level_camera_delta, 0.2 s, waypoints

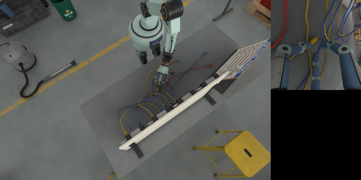R 93 1187 512, -30 59 -75, -91 -41 5, 27, tips 0 -22 147, 18 10 146, -18 11 147. Base. Camera 2083, -8 93 36, 100 8 0

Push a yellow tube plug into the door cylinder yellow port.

R504500510500500500503t500500500i501501500m498501500 B500500500
